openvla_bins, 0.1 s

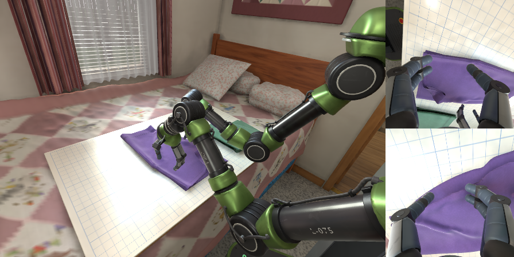R -55 21 996, -4 81 59, 62 48 -62, 60, tips 0 -39 146, 12 37 147, -12 38 147. L -92 120 695, -9 85 52, -86 -34 39, 66, tips 0 42 146, 12 -41 147, -12 -42 147. Base. Camera 614, 9 -84 -53

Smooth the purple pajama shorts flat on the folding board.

130 134 124 126 123 128 121 128 128 128 128 128 128 128 128 128 128 128 128 128 128 128 133 128 128 128 128 128 128 128 128 128 128 128 128
